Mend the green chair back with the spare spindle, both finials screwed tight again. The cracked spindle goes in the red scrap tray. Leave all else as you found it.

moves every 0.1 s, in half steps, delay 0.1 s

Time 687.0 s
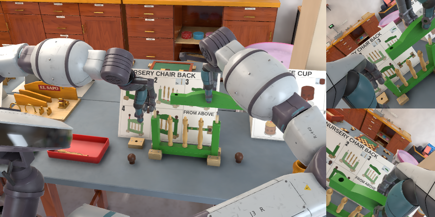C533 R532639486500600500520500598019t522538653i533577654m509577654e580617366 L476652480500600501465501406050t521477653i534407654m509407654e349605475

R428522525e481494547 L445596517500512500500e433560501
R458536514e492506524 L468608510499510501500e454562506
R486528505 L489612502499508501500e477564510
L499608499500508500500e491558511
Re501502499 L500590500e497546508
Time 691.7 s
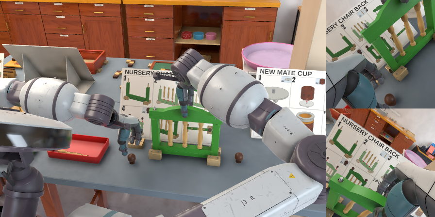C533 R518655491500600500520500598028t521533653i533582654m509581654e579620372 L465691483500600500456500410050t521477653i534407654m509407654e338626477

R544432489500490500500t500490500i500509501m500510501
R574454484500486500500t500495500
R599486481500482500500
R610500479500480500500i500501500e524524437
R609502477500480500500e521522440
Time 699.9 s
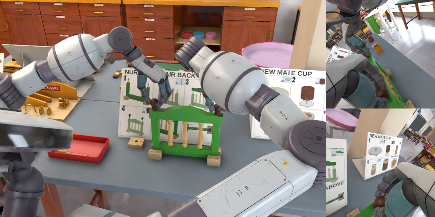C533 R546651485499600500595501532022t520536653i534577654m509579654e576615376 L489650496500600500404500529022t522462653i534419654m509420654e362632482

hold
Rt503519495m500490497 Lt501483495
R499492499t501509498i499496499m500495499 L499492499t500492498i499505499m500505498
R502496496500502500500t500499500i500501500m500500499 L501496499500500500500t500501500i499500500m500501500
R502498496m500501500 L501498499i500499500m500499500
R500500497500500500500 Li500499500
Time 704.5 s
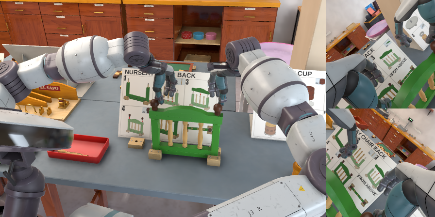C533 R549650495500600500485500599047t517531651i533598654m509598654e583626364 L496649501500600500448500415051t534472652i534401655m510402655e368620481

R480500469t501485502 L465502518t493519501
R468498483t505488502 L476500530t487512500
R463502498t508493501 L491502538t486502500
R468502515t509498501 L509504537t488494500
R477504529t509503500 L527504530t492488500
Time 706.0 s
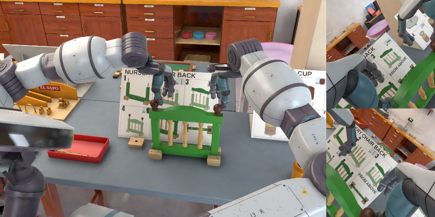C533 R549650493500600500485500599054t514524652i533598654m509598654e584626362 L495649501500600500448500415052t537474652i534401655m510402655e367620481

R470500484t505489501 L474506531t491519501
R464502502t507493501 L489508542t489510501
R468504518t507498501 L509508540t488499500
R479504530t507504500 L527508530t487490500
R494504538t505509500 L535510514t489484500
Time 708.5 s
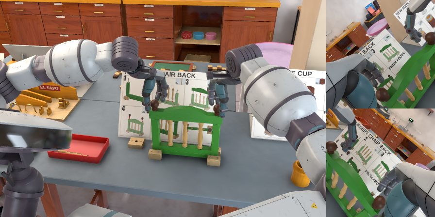C533 R547651484500600500485500599060t521518653i533598654m509598654e586627354 L490651496500600500448500415060t522482653i534401655m510402655e362621481

hold
R505498523
R505496541
R488498538
R471500521
R466500520
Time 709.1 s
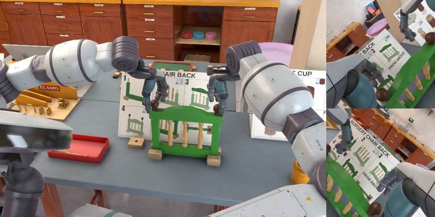C533 R546651490500600500485500599064t519514653i533598654m509598654e584626361 L490651496500600500448500415060t522482653i534401655m510402655e362621481

R470500527t503506500
R487500536t503510500e489490529
R502502541t501514500
R521504535t497517500
R536508522t493516500
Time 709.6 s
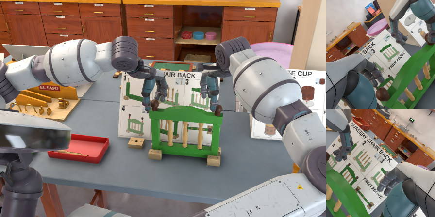C533 R541650497500600499486500599065t530513653i533598654m509598654e581624368 L489650496500600500448500415060t522482653i534401655m510402655e362621481

R544508501t489511499
R539506481t488503499
R524502467t492496500
R506500462t494490501
R489500464t499487501
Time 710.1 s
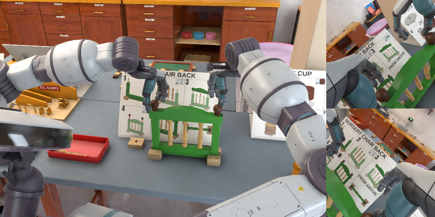C533 R549651495500600500485500599045t516532651i533598654m509598654e583626363 L490651496500600500448500415060t522482653i534401655m510402655e362621481

R478502466t503484502e507496472
R482506459t508486502
R494506452t511492502
R503504465t507498500
R504502486t503502500
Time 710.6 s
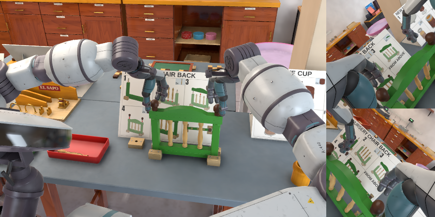C533 R546651484500600500485500599064t520514654i533598654m509598654e586627354 L489651496500600500448500415060t522482653i534401655m510402655e362621481

Rt501504500
hold
hold
hold
R501500499
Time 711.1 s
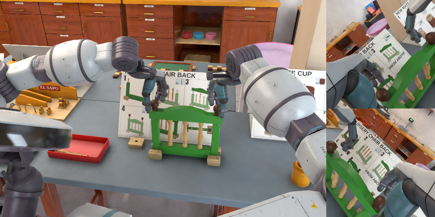C533 R546652484500600500485500599060t522518654i533598654m509598654e586627354 L489651496500600500448500415060t522482653i534401655m510402655e362621481

hold
R501502501
hold
hold
hold
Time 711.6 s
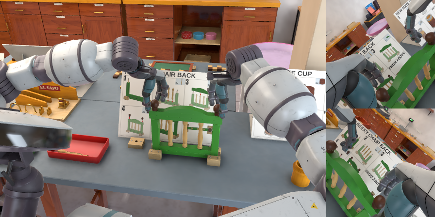C533 R547652484500600500485500599060t522518654i533598654m509598654e586627354 L490651496500600500448500415060t522482653i534401655m510402655e362621481

R500500500500474500500t499503500i500497500m500497500 L500500500500486500500t500497500i500504500m499504500
R500500500500446500500t499507500i500493500m500493500 L500502500500472500500t500493500i500507500m499507500
R501502501500428500500t499510500i500490500m500490500e494512529 L503504500500464500500t500490500i500510500m500510500
R501502501500418500500t500502500i500499500m500499500 L503502500500458500500t500491500i500505500m500505500
R500500503499418501500t501509498i500496499m500496499 L500500500501458501500t500497500i500505500m500505500
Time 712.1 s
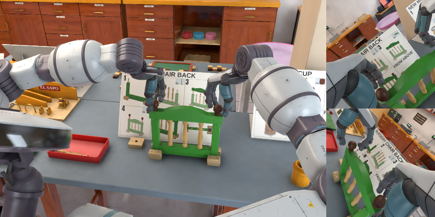C533 R547652484501600501441500581044t521526654i533590655m509590654e585630360 L490651496501600500470500405043t522474653i534410655m509410655e367618481

R499502501499426501500t500501500i500498500m500498500 L500500500500464503500t500497500e534480496
R499502501499448501500t500504500i500496500m500495500 L500502500500476503500
Rt500499500i500501500m500500501 L500500500501488501500t500491498i499505499m500505498
Rt501510498i500496499m500496499 Lt499500500i499500500m500501500
Rt500501500i500499500m500499500 Lt500501500i499500500
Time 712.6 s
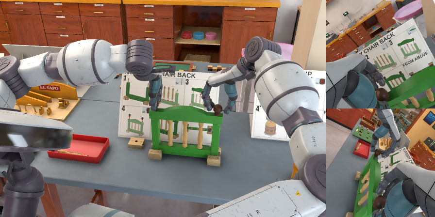C533 R547652484500600500416500554038t522530653i533588654m509588654e582632369 L490651496500600500489500401032t522468652i533415654m509415654e372616480

R500498500500500500500t500504499i500498500m500497499 Li500498501m500498501
Rt500509499i500495500m500494499
Rt500497501i500500501m500501501
Rm500502501
Rt499492501m500504501 L500502500
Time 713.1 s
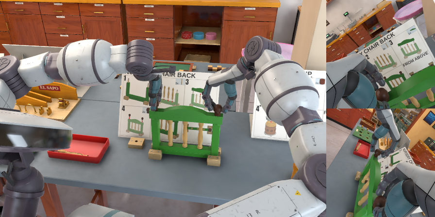C533 R547652484500600500416500554033t522532653i533586655m509586655e582632369 L490651496500600500489500401037t522471653i533413655m509413655e372616480

Rt500497500i500501500m500501500
Rt500499500
hold
Rt500503500i500497500m500498500 Lt500498500i500503500m500502500
Rt500506500i500493500m500494500 L500498500500502500500t500494500i500507500m500506500
R500500500500502500500t500510500i500490500m500491500 Lt500491500i500510500m500509500
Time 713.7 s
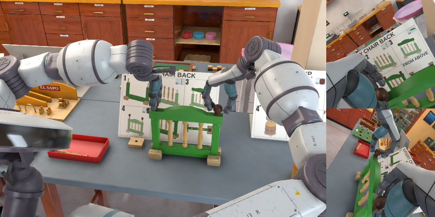C533 R547652484500600500416500554033t522531653i533584655m509585655e582632369 L490651496500600500488500401033t522469653i533416655m509415655e372616480

Rt500510500i500494500m500489500 L500500500t500489500i500507500m500510500
R501502499500498500500t500501499i500498499m500499499 Lt500502500i500507500m500505500
R503502500500498500500t501507497i499496498m500497497 Lt500499499i500503499m500501499
R503502500499506499500t502515495i499492497m499493496e502490490 L501502501500506500500t500490497i499507498m500504498
R501500499499528499500t502518494i498491497m499491496 L500502500500530500500t501480495i499509497m500507497
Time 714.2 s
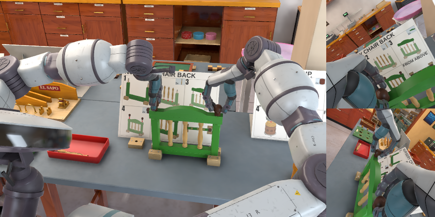C533 R547652484500600500416500555024t522536652i534580654m509582654e582632368 L490651496500600500486500401024t521467653i534422655m509422654e372616480

R501500499500552500500t501518495i498490497m499490497 L499500499500558500500t502476493i498510496m500509496
R500500500500570500500i498489497 L497500500499580499500t502478494e433532504
R500500500500582500500e510490467 L499500501499592499500t499479494i498512496e428524501
R503500500501584499500t503517495e512480451 L501500501499596499500
R503500500504580499500 L501500501499592499500t495480494i499514496
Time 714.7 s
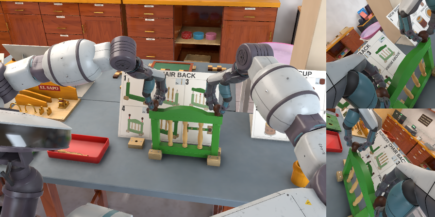C533 R546652484500600498464502593022t518538652i534578654m508580654e585629357 L489651496498600501426499432021t528464653i534420655m509424653e358622481

R501500499503576500500 L500500500497590497500
R501500499501576501500t507517495e499478493 L501500499497590497500t491481494i498515496m500507498e497546506
R503500500501578499500 L501500499497590497500
R501500499500584497500t510517496 L501500499499584499500t487481494
R501500499499592499500e482468546 L503500494499576499500
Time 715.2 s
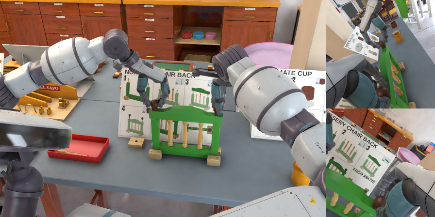C533 R547652484499600500534500594020t515538652i535579655m508577653e585623356 L489651497500600501400500504019t523462653i535418656m508427653e358634482

R497500500499596499500t512518495i497489496m500495498 L503500492499556501500t496482494i497518494m500503498
R493500501499600499500t513517495i497487496m500498499e468464578 L500500492499528501500
R491500502499590499500t514517495m501501500 Lt501481494m501501499
R493498504497574497500 Lt506482495i497516495
R494498505497548497500t509516496i498490497m500498499 L499498493
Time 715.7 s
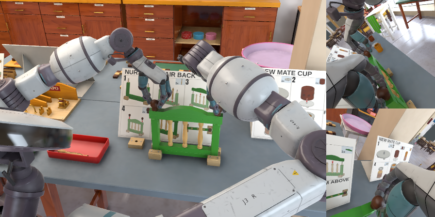C533 R547652483499600501591501541017t513539651i534579654m509574652e578616372 L490652497501600500404500528017t516462652i535420655m508428652e363637483

R493498507497522497500e481484533
L498498491
Rt513515497m500499500 Lt507482495i497517495m500501500
R499498499500500500500 L499500499500500500500
hold
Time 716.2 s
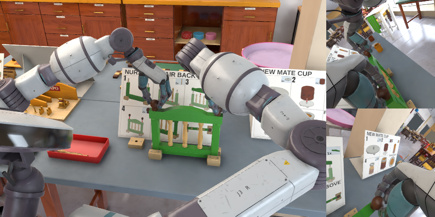C533 R547652483500600500595500532015t511541651i534578654m508572651e576615375 L490651497501600500404501528018t517462652i535420655m508428652e363637483

Lt508482495
L499500499
hold
R500500500500500500500 L500500500500500500500t508482495i496519494
hold
R499500501
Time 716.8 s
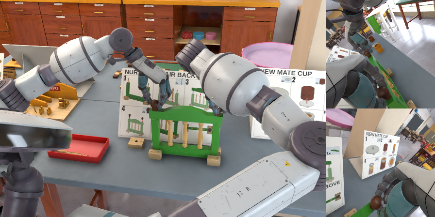C533 R547652483501600501595499531015t513541651i534579654m508572651e577615374 L490651497501600500404501529018t518462652i535420656m508428652e364637483

Lt509482495
Rt510514496 Li497518494
R497500506t505507499i499495499 L497500497t504491498i498509498m500500501
R492500510499500501500t500499500i500501500 L498498491500500503500t499500500i499500500m500499500
R492500510m500501500 Lt500501500i500499500
R494500508i500501500 Lt501501500
Rt503500500i500501500m500502500 Lt502500500i500499500m500499500
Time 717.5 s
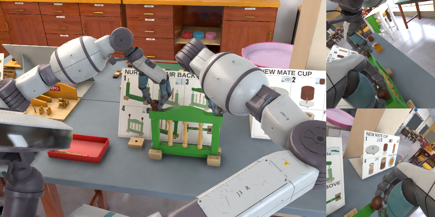C533 R547652484500600501595500531018t509538651i534580654m508573651e576615375 L490651497500600500404500529021t516464653i535418656m508427653e364637483

Rt504500500i500502500m500502500 Lt502501500i500498500m500498500
R496484501499494501500t505495500i500506500m500507500 L497484494500494500500t502505500i499494499m500493500
R497462500499482501500t510490501i500509500m500514501 L497462494500484500500t503510500i499492499m501486501
R503436489500468500500t511486501i500511500m500520502 L488436489500470500500t504514500i499491499m501482500
R514420471500456500500t507486501i500512500e520482442 L476420479500456500500t503512500i500492500m501484501e458438492
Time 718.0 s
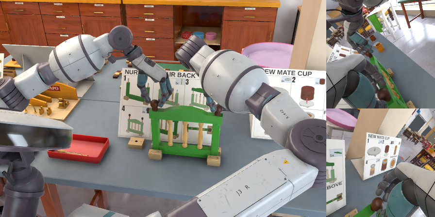C533 R547647484500600500592500539035t517530652i534587654m508584652e577613373 L489646496500600500402500521037t519471653i534411655m508416653e362632482

R526420452500452500500t502488501i500512500m501512502e528490418 L459420467500452500500t501511501i500491500m500488501
R536430438501454501500t500490501i500512500m501509501e530500408 L444430456500456500500t500510501i500490500m500491501
R537450440501462501500t500493501m500507501e527508414 L443450458500462500500i500491500m500493501
R532466449499470501500i500503500 L454464467500470500500i500495500
R520480468499480501500m500502500 L471482480500482500500m500498500
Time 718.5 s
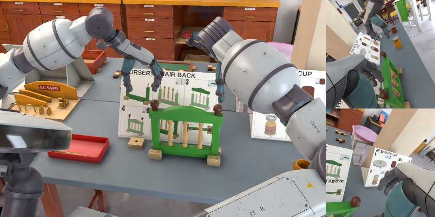C533 R554629471500600500571499571069t521514653i534604654m509602655e583612352 L477629487500600500402500482068t521487654i534398655m509398655e346619478

L487494495
L499500501
R500502503500500500500 L501500501499500501500
hold
hold
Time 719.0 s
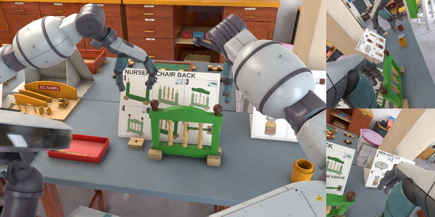C533 R556628468500600500566500575070t521513654i534603654m509603655e584613350 L475627485500600500403500477070t521488654i534397655m509397655e345618478

hold
hold
hold
hold
L500500500
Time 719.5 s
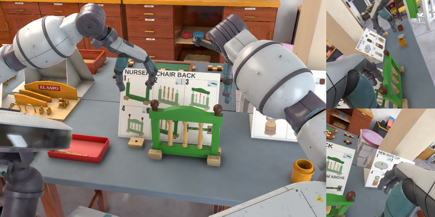C533 R556628468500600500566500575070t521513654i534603654m509603655e584613350 L475627485500600500403500477070t521488654i534397655m509397655e345618478

hold
hold
hold
hold
hold
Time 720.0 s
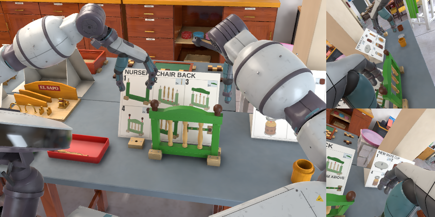C533 R556628468500600500566500575070t521513654i534603654m509603655e584613350 L475627485500600500403500477070t521488654i534397655m509397655e345618478

hold
hold
hold
hold
hold
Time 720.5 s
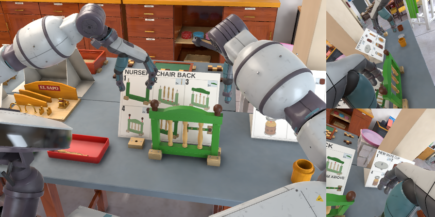C533 R556628468500600500566500575070t521513654i534603654m509603655e584613350 L475627485500600500403500477070t521488654i534397655m509397655e345618478

done
